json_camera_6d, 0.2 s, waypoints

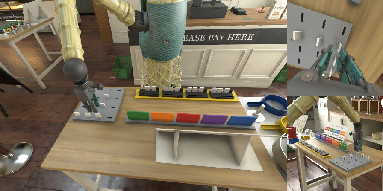R -263 60 711, 5 71 70, -10 70 -71, 23. Base. Camera 1408, -6 -72 -69
{"arm": {"position": [-0.263, 0.060, 0.711], "rotation": [0.993, 0.034, -0.112, -0.104, 0.700, -0.707], "gripper": 0.023}, "base": [0.000, 0.000, 0.000]}

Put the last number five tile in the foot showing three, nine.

{"arm": {"position": [-0.263, 0.061, 0.712], "rotation": [0.993, 0.037, -0.109, -0.104, 0.696, -0.711], "gripper": 0.023}, "base": [0.000, 0.000, -0.001]}
